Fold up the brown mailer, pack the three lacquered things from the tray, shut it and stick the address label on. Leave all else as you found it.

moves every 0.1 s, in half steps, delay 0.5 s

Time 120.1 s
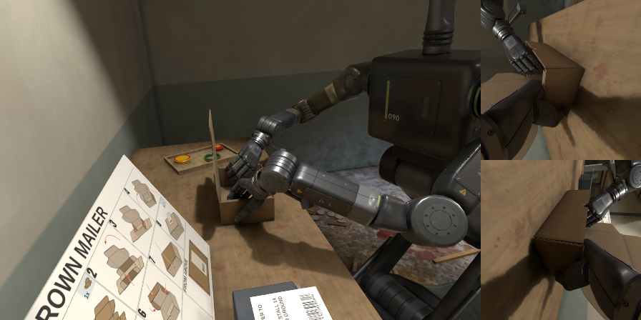C523 R489607473424565497503499400010t514537623i522560624m505562625r487563621l473563610e568575561 L493610416437578497492490401003t518457622i522438624m504440625r488443621l473440609e588586367

R515478519486548477500t500481500i500517500m500518500r500517501l500517497
R514484521484552484500t500483500i500513500m500516500r500518499l500513496 Lt501474487r501504499
R514488521485554489500i500508500m500509500r500513499e515534492 L503500499
R512490521485554493500i500503500
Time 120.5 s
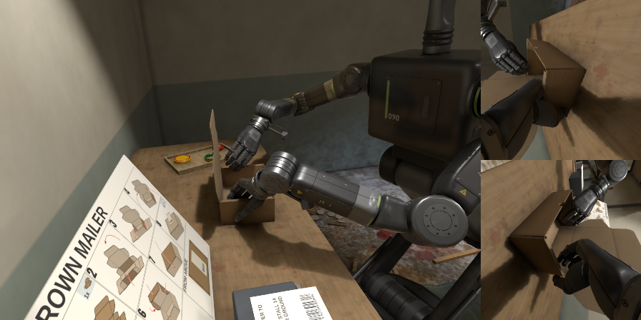C523 R492596475438578502494498400040t514521624i521576625m504575625r487573621l473576610e561567562 L493610416437578498491490401003t518457622i522438624m504440625r487443621l473440609e588586367

R510492520485556495500 Lr500502499l499499500
R510492522485556495500
R508494521485556495500
R503494524487556496500 Lt502474487r500504498
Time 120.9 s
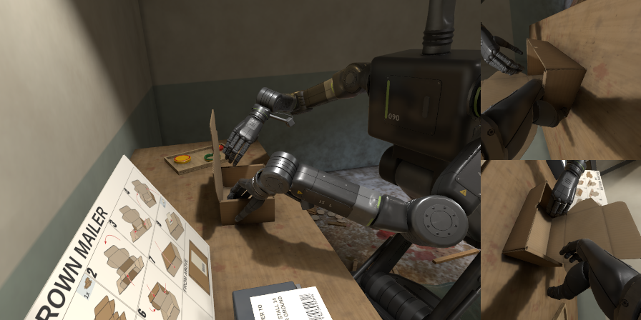C523 R495592480455589513456491411088t515496624i521599626m504598626r488597622l472598606e563570561 L493610416437578498491490401003t518457623i522438624m504440625r488443621l473441609e588586367

R496496526487556496500
R482498532487554496500
R465502537487554496500
R439506546487556496500
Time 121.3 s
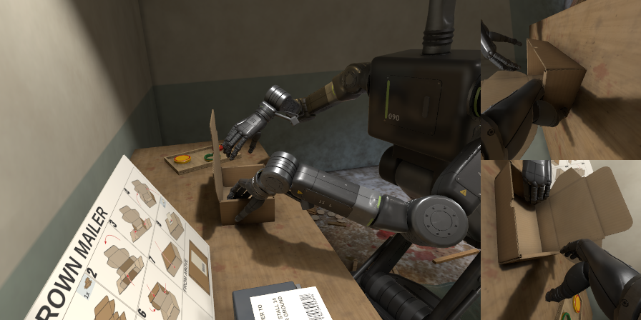C523 R497590485465592518425484436090t515494624i521599626m504599626r488599622l472599605e564578557 L493610416437578498491490401003t518457623i522438624m504440625r488442621l472440609e588586367

R416508553484556497500
R404510558484556497500
R404510558486554498500
R404510558486554498500
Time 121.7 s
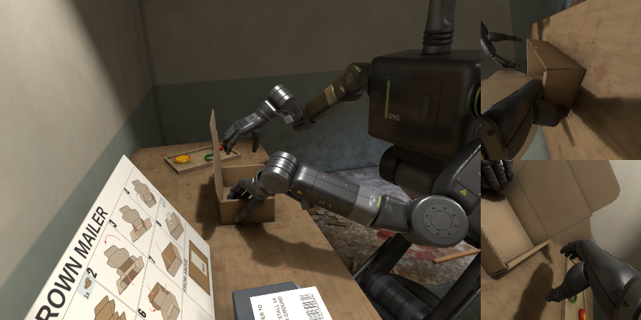C523 R495590491474594520407482467090t515494624i521599626m504599626r488599622l472599605e562584551 L493610416437578498491490401003t518457623i522438624m504440625r487443621l472440609e588586367

R404512560486554498500
R406512560486554498500
R406510560486554498500
R403508562486556498500
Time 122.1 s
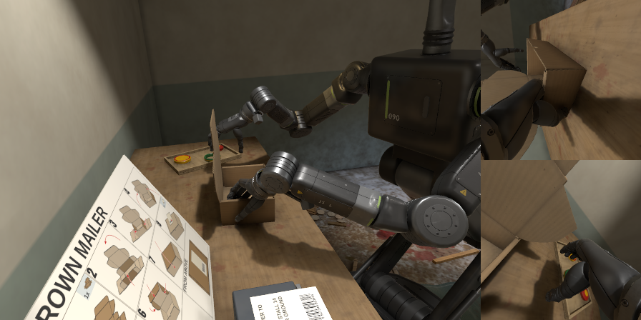C523 R478593502485597517402483508090t515494624i521599626m504599626r488599622l472599605e555587542 L493610416437578498491490401003t518457623i522438624m504440625r487443621l472440609e588586367

R404510560486554498500
R416508553488548498500
R429506547492542500500
R441504540494534500500
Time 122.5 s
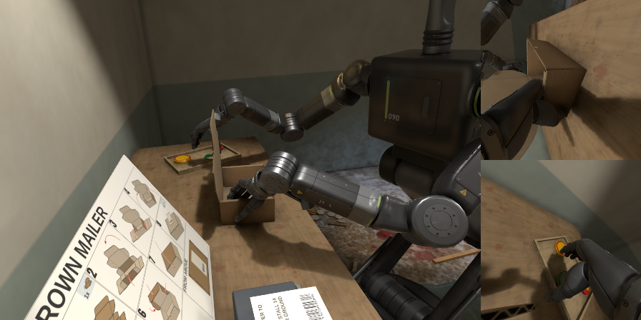C523 R459596514494599511412489546090t515494624i521599626m504599626r488599622l472599605e543585531 L493610416437578498491490401003t518457623i522438624m504440625r487443621l472440609e588586367

R463502524496522501500
hold
Lt503474487i498520492r501504499l500501500
hold
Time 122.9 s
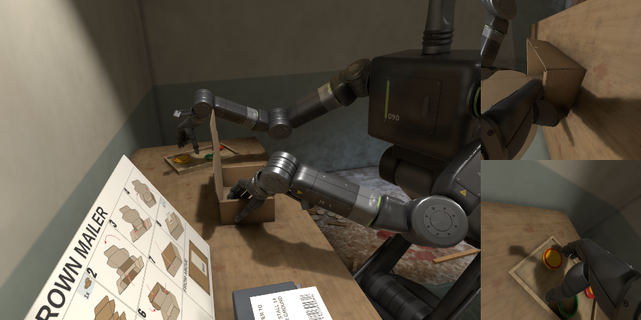C523 R439598526500600502437499578090t515494624i521599626m504599626r488599622l472599605e530573518 L493610416437578498491490401003t518457623i522438624m504440625r487443621l472440609e588586366

hold
hold
R501530504
R501560509
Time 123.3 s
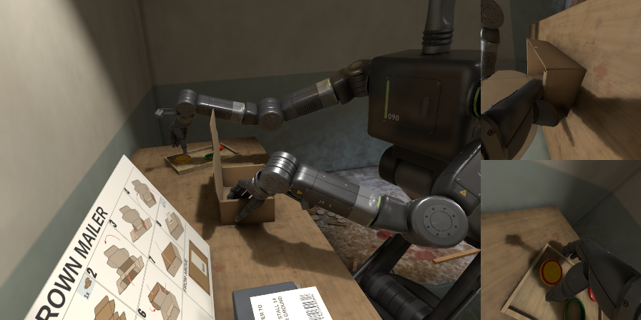C523 R434599529500600499445501584090t515494624i521599626m504599626r488599622l472599605e526567514 L493610416437578498491490401003t518457623i522438624m504440625r487443621l472440609e588586366

R504570508
R503552503
R503528499500502500500
hold
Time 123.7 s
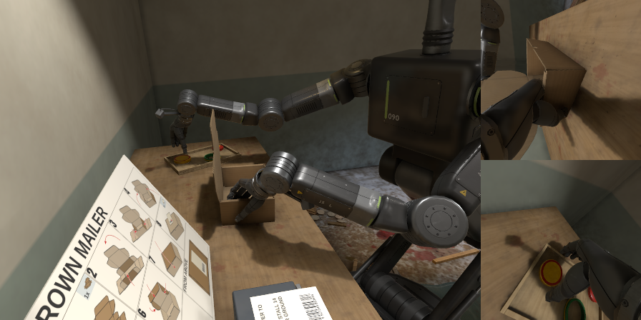C523 R434601530500600500445500583090t515494624i521599626m504599626r488599622l472599605e526567514 L493610416437578498491490401003t518457623i520438624m504440625r488443621l472441609e588586366

hold
R503502499t500503500i500498500m500497500r500497500l500498501
Rt500506500i500496500m500495500r500495500l500496502
Rm500495500r500495500
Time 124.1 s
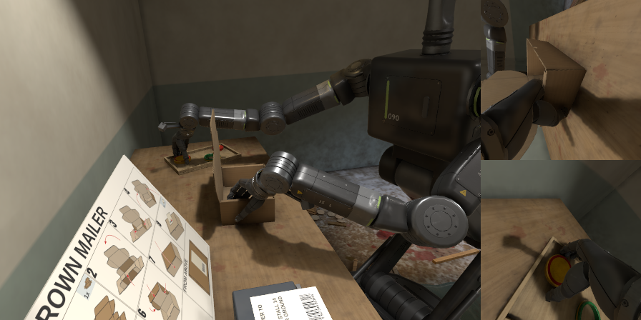C523 R434612531500600500445500584090t515494624i521599626m504599625r488599622l472599605e527570514 L493610416437578498491490401003t518457623i520438624m504440625r488443621l472441609e588586366

Rt500505500i500497499m500494500r500495500l500496502
Rt500505500i500497500r500495500l500496502
Rt500505500i500496500m500494501r500495500l500496502
Rt500505500i500495500m500494501r500495500l500495501
Rt500505500r500495500l500495501
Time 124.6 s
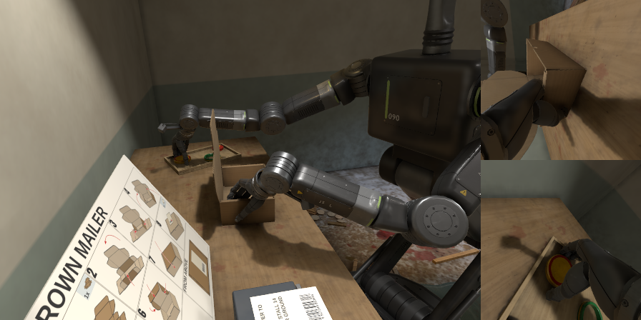C523 R434613531500600500446499584083t515499624i521596626m504598625r488596622l472596606e527570513 L493611416437578498491490401003t518457623i520438624m504440625r488443621l472441609e588586367

Rt500505500i500495500r500495500l500494500
Rt500505500i500495500m500495500r500495500l500495500 Lt504474487r500503499l500499500
Rt501500500i500499500m500495500r500495500l500495500
Rm500495500r500495500l500495500
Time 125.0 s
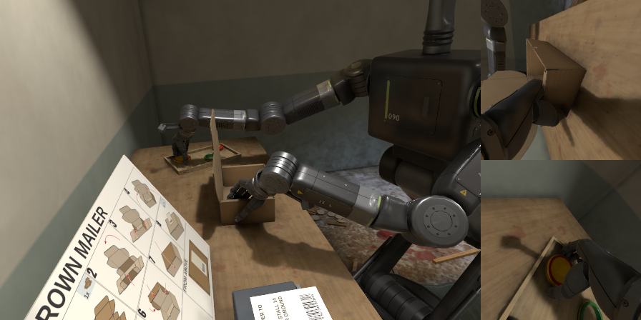C523 R434613531500600500446500584074t515504624i521591626m504595625r488589622l472591609e527570513 L493611416437578498491490401003t518457623i520438624m504440625r488443621l472441609e588586367

Ri500501500m500495500r500501500l500495500
Rt500501500l500495500
Rm500495500r500501500l500495500
Rm500495501l500495500
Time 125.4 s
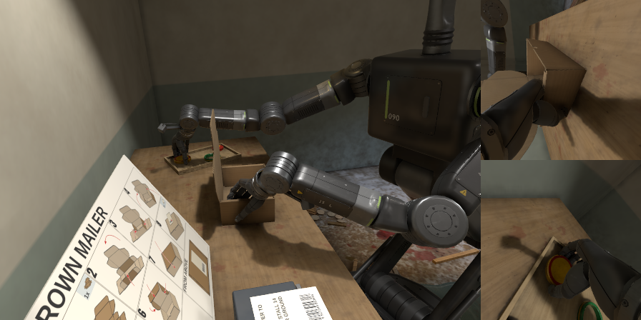C523 R434612531500600500446499584069t515506624i521588625m504592625r488583622l473583609e527570513 L493610416437578498491490401003t518457623i520438624m504440625r487443621l473440609e588586367

Rt500502500i500499500m500500501l500502501
Rt500509500i500496500m500498500r500499500l500511500
Rt500516500i500492500m500497500
Rt500520499i500490500m500495500r500498500
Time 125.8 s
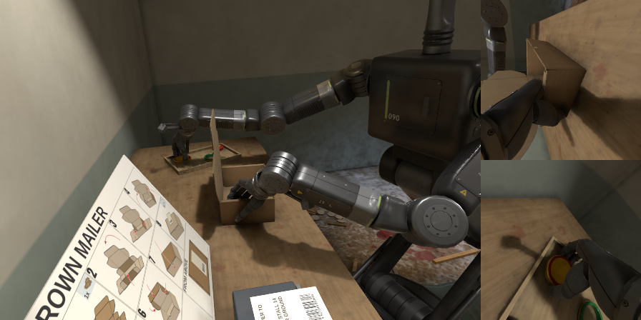C523 R434613531500600500446500584069t515505624i521589625m504589625r488583622l473576609e527570513 L493610416437578498491490401003t518457623i520438624m504440625r487443621l473440609e588586366

R503496499t501518499m500494500
R503476499t501518499i499489500m500492500r500497500l500499500
R503452499
R503434499m500493500
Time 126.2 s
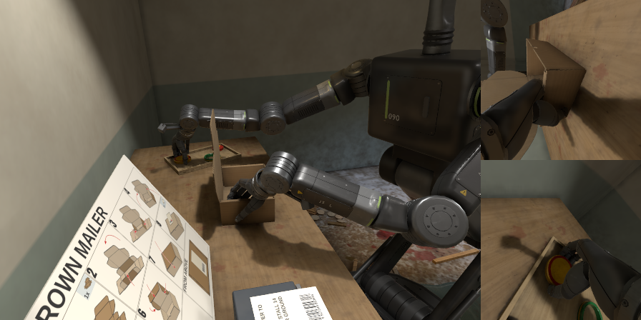C523 R434613531500600500446500584067t515507624i521588625m504589625r488583622l473582610e527570513 L493610416437578498491490401003t518457623i520438624m504440625r487443621l473440609e588586367

R504436499
R504458499
hold
R503496499
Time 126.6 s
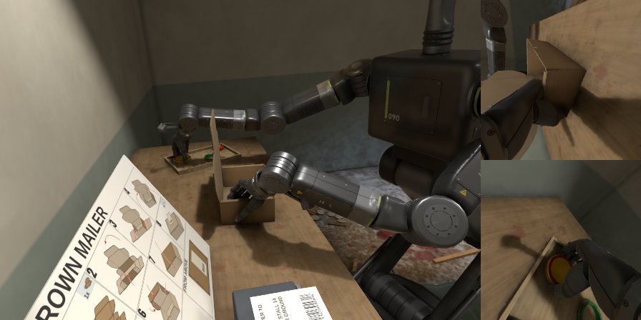C523 R434610531500600500446500584065t516508625i521587625m504589625r488583622l473584609e527569514 L493610416437578498491490401003t518457623i520438624m504440625r487443621l473440609e588586366

hold
Rt500519498m500494499
R515486492500492500500
R536466478500480500500e527534536
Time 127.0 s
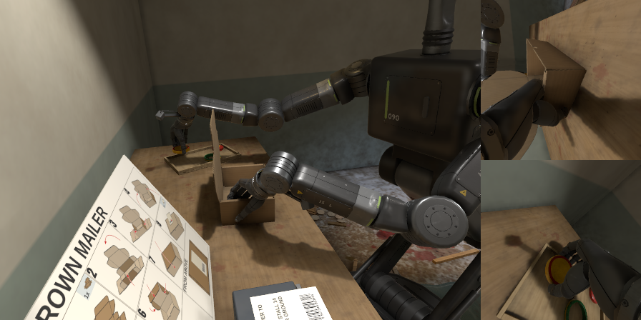C523 R434600531500600500446500584065t516508625i521587625m504588625r487582622l473584609e526567514 L493610416437578498491490401003t518457623i520438624m504440625r487443621l473440609e588586366

R562458463499466502500
R581470450500456500500
R593486443500448500500
R596490442501446498500
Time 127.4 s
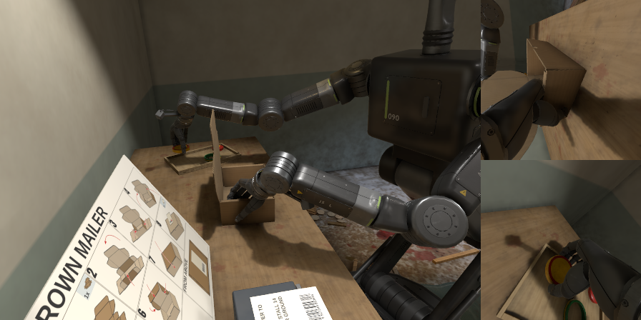C523 R435600530500600500444500583065t516508624i521587625m504588625r487582622l473584609e526568515 L493610416437578498491490401003t518457623i520438624m504440625r487443621l473440609e588586366

R596490442501446498500
R594490441499446497500
R596490440498446499500
R596490442498448499500
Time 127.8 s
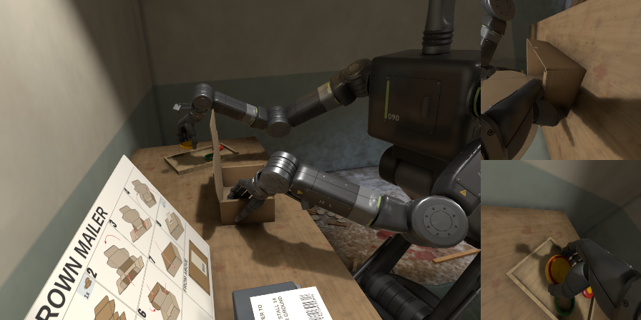C523 R449594521499600500423499564065t516508624i521587625m504588625r487582622l473584609e537580526 L493610416437578498491490401003t518457623i520438624m504440625r487443621l473440609e588586366

R596490440499446497500e546514533
R594490440501446498500
R594488441501446498500
R592490441498446499500 Lt505474486l500501500
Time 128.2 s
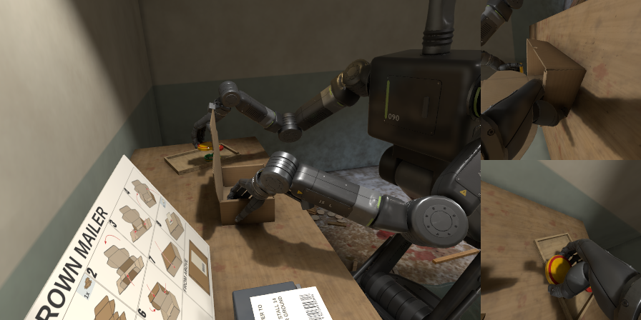C523 R468592510499600500405499531065t516508624i521587625m504588625r487582622l473584609e549587535 L493610416437578498491490401003t518457623i520438624m504440625r487443621l473440609e588586366

R586490433498446499500t499519498
R573492422499446497500
R551494411501444498500
R530496398500444500500
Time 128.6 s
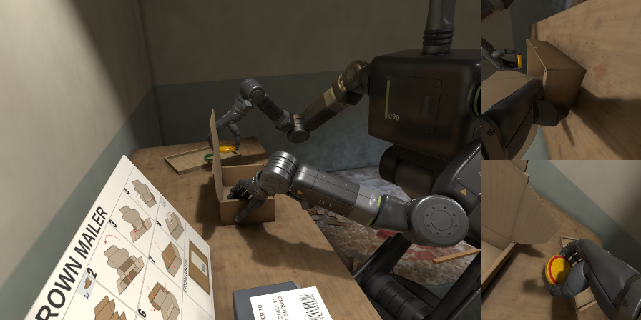C523 R487591498500600500400500494065t516508624i521587625m504588625r487582622l473584609e558590541 L493610416437578498491490401003t518457623i520438624m504440625r487443621l473440609e588586367

R515500392498448499500
R509504392498450499500
R504524413498462499500
R503554451498478499500e514526477
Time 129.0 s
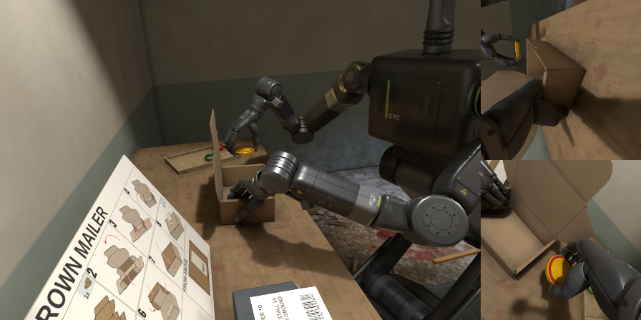C523 R503590481500600501412500452065t515508624i521587625m504588625r487582622l473584609e559592541 L493610416437578498491490401003t519457623i520438624m504440625r487443621l473441609e588586367

R502578480
R502584494
R503574499
R503558499
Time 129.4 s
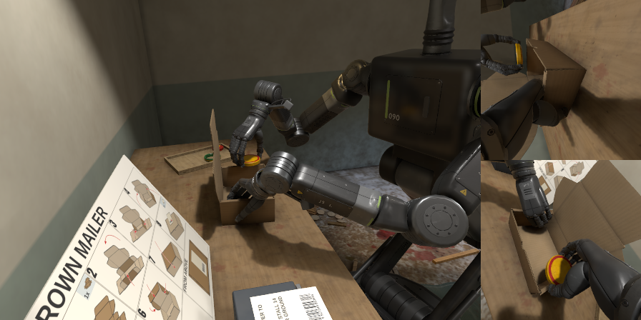C523 R504592463500600501430501429065t515508624i521587625m504588625r487582622l473584609e552592532 L493610416437578498491490401003t519457623i520438624m504440625r487443621l473441609e588586367

R503538499
hold
R500502500
hold
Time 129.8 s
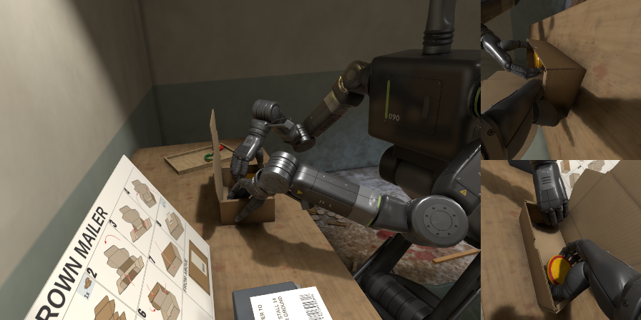C523 R504608460501600500432500427065t515508624i521587625m504588625r487582622l473584609e560598532 L493610416437578498491490401003t519457623i520438624m504440625r487443621l473441609e588586367

hold
Rt500514499i500493500m501495500
Rt500505500i500497500m500498500r500499500
Rt500499500i500501500m500501500r500501500l500501500
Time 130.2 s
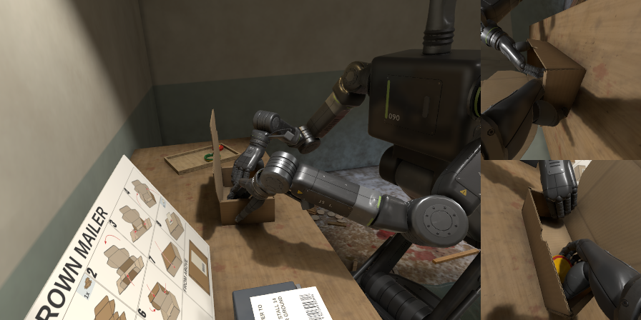C523 R504613460500600499432500427065t515508624i521587625m504588625r487582622l473584609e563599533 L493610416437578498491490401003t519457623i520438624m504440625r487443621l473441609e588586367

Rt500499500i500502500m500502500r500502500l500502500
Rt500499500i500502500m500503500r500503500l500502500
Rt500498500i500503500m500503500r500503500l500503500
R503500499t500493500i500506500m500506500r500507500l500506499
Rt500493500i500507500m500507501r500509500l500508498
Rt500494500i500503500m500508501l500506498
Rt501498500i500499500
R503494499m500506501 Lt504475487r501504498l500499500
R503466499t501502500m500500501
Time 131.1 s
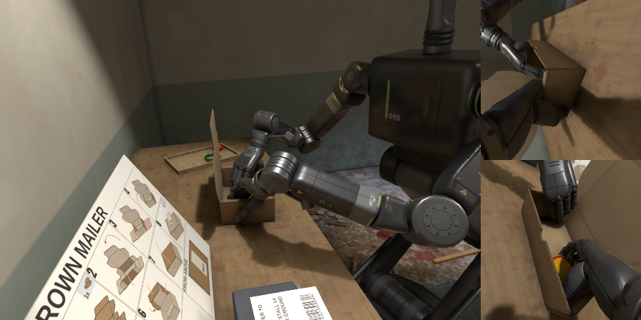C523 R504613460500600500432500427074t515503624i521592625m504591624r487587622l473589609e563599533 L493610416437578498491490401003t519457623i520438624m504440625r487443621l473441609e588586367

R501434498t501508501i500497501m500495500
R501412498t501514501i500494501m500492499 Lr501505498l500501500
R501412503t501515501i500493501
R500422525500508500500t500505500i500498500m500499500r500502500l499502499
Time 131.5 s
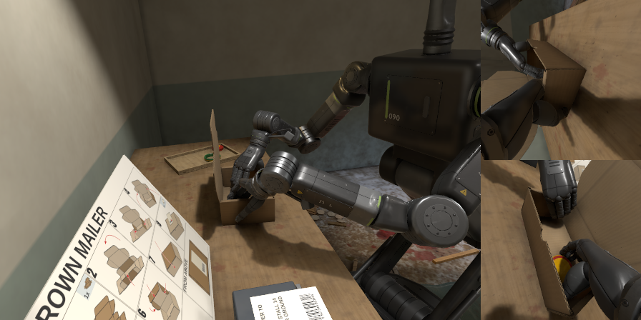C523 R504613460500600500432500427082t514499625i521594625m504599626r487594622l473594607e563599533 L493610416437578498491490401003t519457623i520438624m504440625r488443621l473441609e588586367

R500434552500518500500t499490500i500506500m500505501r500504500l499504498e488478519
R499458584500528500500t499482499i500511499m500507500r500505500l499505498e515486538
R495484601500534500500t500484499i500509499m500506500
R489500608501536498500
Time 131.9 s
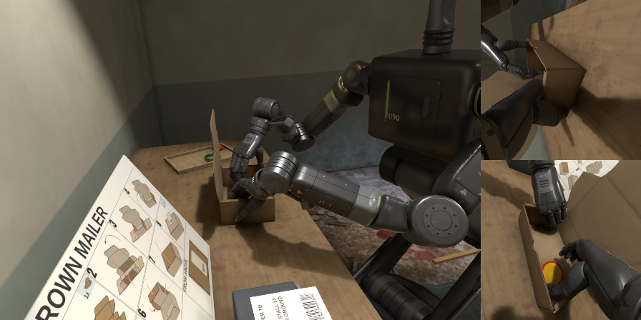C523 R504598460500600500432500427063t516512626i521588626m504591625r487594622l473594607e554595532 L493610416437578498491490401003t519457623i520438624m504440625r488443621l473441609e588586367

R482504605503536499500
R463510599502532501500
R445514590502526501500
R433516588502524501500
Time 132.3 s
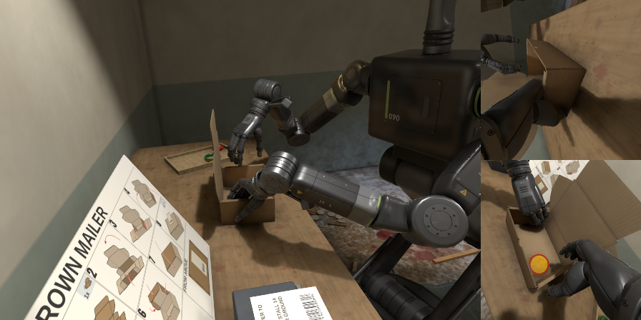C523 R503589476500600499420500440085t515498625i521597626m504598625r487599622l472598606e557592539 L493610416437578498491490401003t519457623i520438624m504440625r488443621l473441609e588586367

R431516585502522501500
R432516583500522500500
R432516583500522500500e491492501
R431516585501522503500e486490498
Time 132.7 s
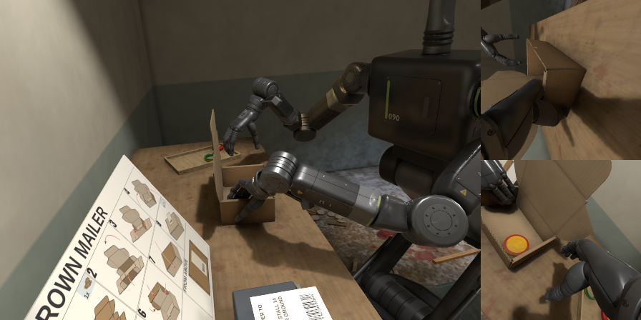C523 R496592496500600499409500459089t515494625i521599626m504599626r487599622l472599605e564590547 L493610416437578498491490401003t519457623i520438624m504440625r488443621l473441609e588586367

R432516583501522503500
R432516583502524501500
R436516576502522501500
R459508550
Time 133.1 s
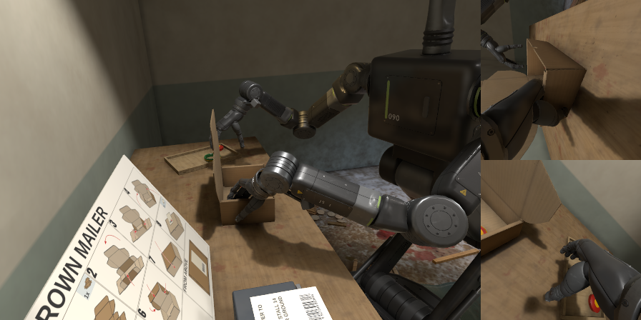C523 R481595514501600499403501474090t515494625i521599626m504599626r487599622l472599605e564588549 L493610416437578498491490401003t519457623i520438624m504440625r488443621l473441609e588586367

R484502516501504503500
hold
hold
hold
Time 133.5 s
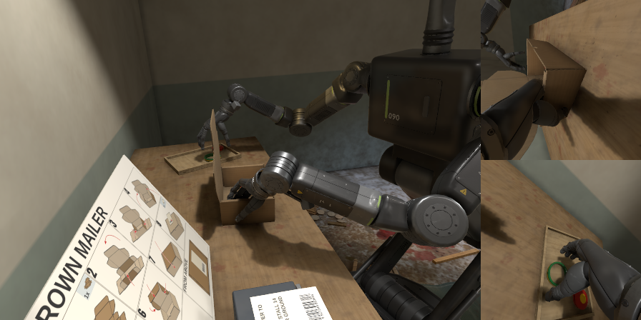C523 R466600533501600499400501491090t515494625i521599626m504599626r487599622l472599605e559585548 L493610416437578498491490401003t519457623i520438624m504440625r488443621l473441609e588586367

R501510498500520500500
R498524499500542500500
R499538497500550500500
R499540497500546500500
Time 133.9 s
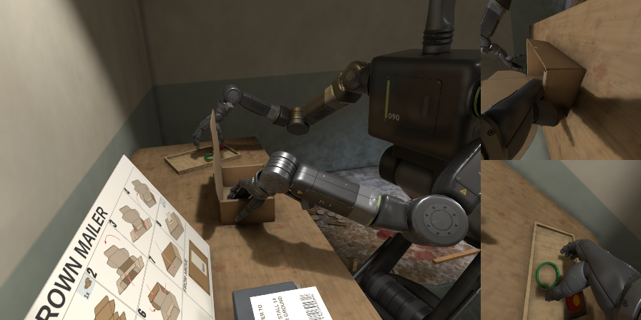C523 R465600534500600500400500492090t515494625i521599626m504599626r487599622l472599605e558584548 L493610416437578498491490401003t519457623i520438624m504440625r488443621l473441609e588586367

R501544498500530500500
R500540500502514501500t500502500i500498500m500498500r500498500l500498501
R502526501t500504500i500495500m500496500r500496500l501496502
R503508499500500500500m500496500r500496500
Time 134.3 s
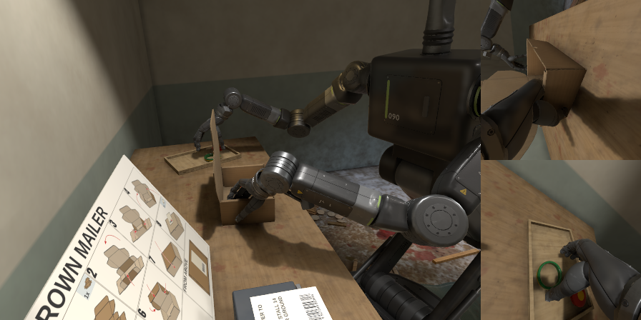C523 R464606534500600499402500519090t515494625i521599626m504599626r487599622l472599605e559587545 L493610416437578498491490401003t519457623i520438624m504440625r488443621l473441609e588586367

Rt500503500i500496500m500495500r500496500l500496502
Rt500503500i500496500r500496500l500496502
Rt500503500i500496500m500495500r500496500l500496502
Rt500503500i500496500m500495501r500496500l500495501
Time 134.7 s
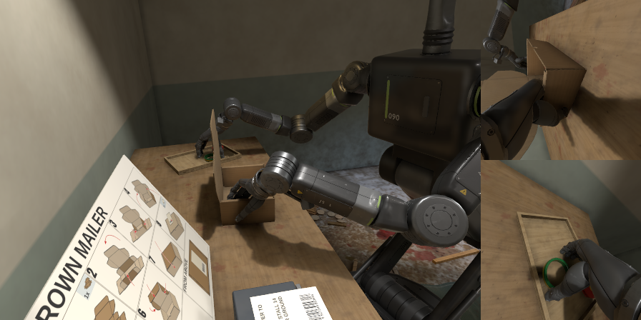C523 R464612534500600500404500529085t515497625i521596626m504597625r487597622l472597606e560591542 L493610416437578498491490401003t519457623i520438624m504440625r488443621l473441609e588586367

Rt500503500i500496500m500494501r500496500l500495501
Ri500496500r500496500l500494500
Rt500503500i500496500m500495500r500495500l500495500
Ri500496500m500495500r500495500l500495500
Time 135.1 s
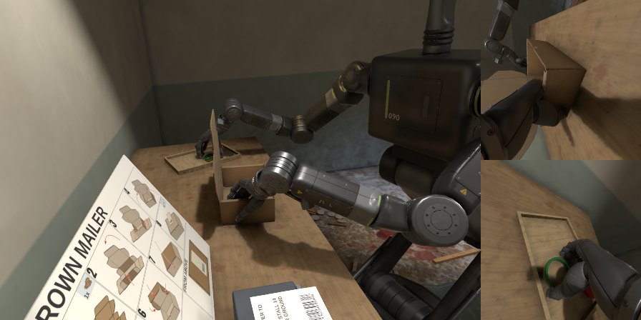C523 R464612534499600500404499529077t515501625i521590626m504595625r487592622l473592608e560591542 L493610416437578498491490401003t519457623i520438624m504440625r488443621l473441609e588586367

Rt500503500i500495500m500495500r500495500l500495500
Rt500498500i500501500m500495500r500495500l500495500
Rm500495500r500495500l500495500
Rm500495500r500495500l500495500
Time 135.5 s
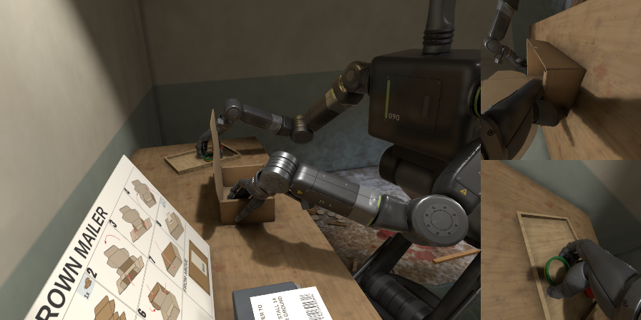C523 R464612534499600500404499529071t515504625i521586626m504593625r487587622l473584609e560591542 L493610416437578498491490401003t519457623i520438624m504440625r488443621l473441609e588586367

Rt500499500m500495500r500495500l500495500
Rt500499500m500495501r500495500l500495500
Rm500495501r500494500l499495500
Rt500499500m500495500r500494500l499495500
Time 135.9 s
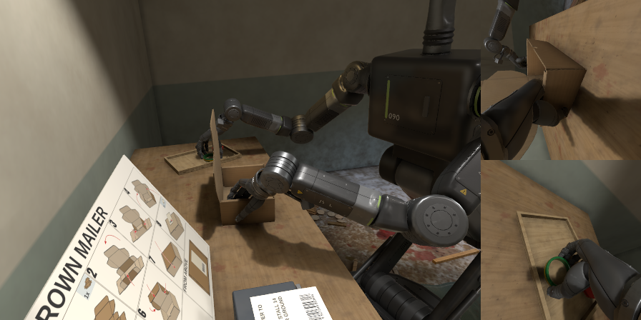C523 R464612534499600500404499529070t515502625i521585626m504589625r487579622l473577609e560591542 L493610416437578498491490401003t519457623i520438624m504440625r488443621l473441609e588586367

Rt500499500m500495500r500501500l500495500
Rt499499500m500495500l500495500
Rm500495500l500495500
Rm500495500l500495500
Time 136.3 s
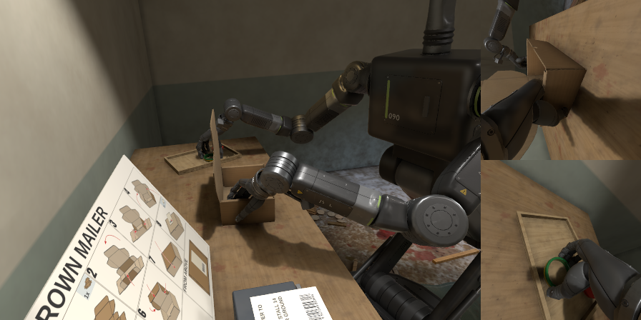C523 R464612534499600500404499529071t515500625i521586626m504586626r487574622l472570609e560591542 L493610416437578498491490401003t519457623i520438624m504440625r488443621l473441609e588586367

Rt500499500m500495500l500495500
Rm500495500l500495500
Rm500495500l500495500
Rt500499500m500495500l500495500
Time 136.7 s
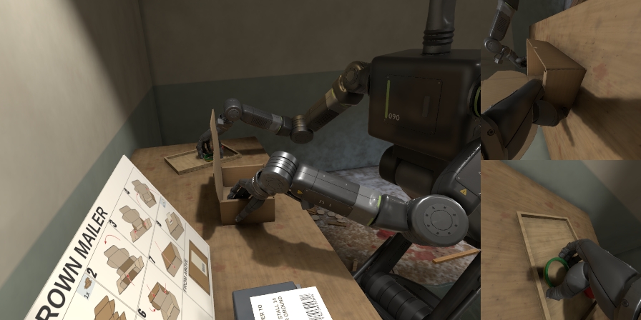C523 R464612534499600500404499529070t515499625i521586626m504582625r487575622l472564609e560591542 L493610416437578498491490401003t519457623i520438624m504440625r488443621l473441609e588586367

Rt500503500i500499500m500499500r500503500l499508501
Rt500510501i500495500m500499500l500523500
Rt501517501i500492499m500497499
R503496499t500517501i500492499m500495499r500499499 Lt505475487i500520491r500504498l500499500
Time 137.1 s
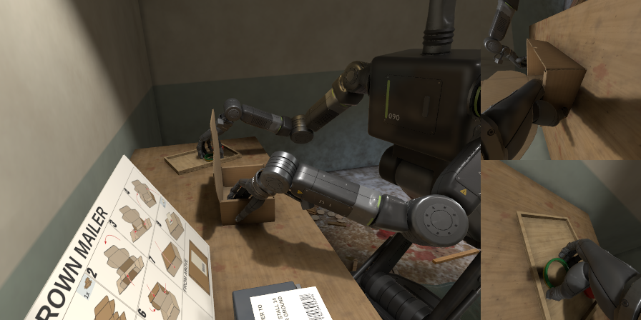C523 R464612534499600500404499529070t515498625i521586626m504580625r487575622l472558609e560591542 L493610416437578498491490401003t519457623i520438624m504440625r488443621l473441609e588586367

R503476499t500517500i500494500m500491499r500497499l500503499
R501452498i500494500m500490499l500499500
R501436498m501489498
R503438499r500499500
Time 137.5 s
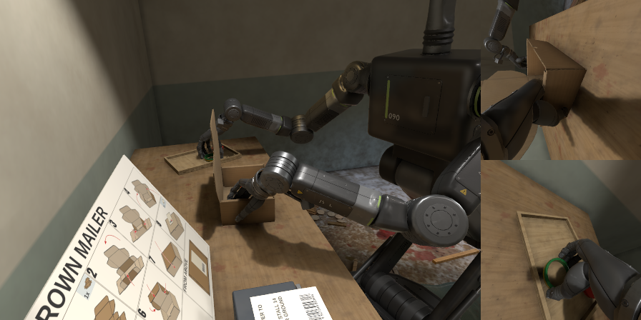C523 R464612534499600500404500529065t515501625i521582625m504580625r487578622l472576610e560591542 L493610416437578498491490401003t519457623i520438624m504440625r488443621l473441609e588586367

R503458499
hold
R503496499
hold
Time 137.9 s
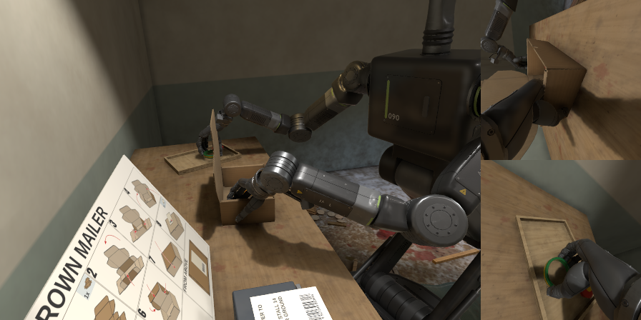C523 R464605534500600499404500528063t515503625i521581625m504581625r487575621l472578609e557589543 L493610416437578498491490401003t520457623i522438624m504440625r488443621l473440609e588586367

hold
hold
R520476477500494500500
R540456454500486500500
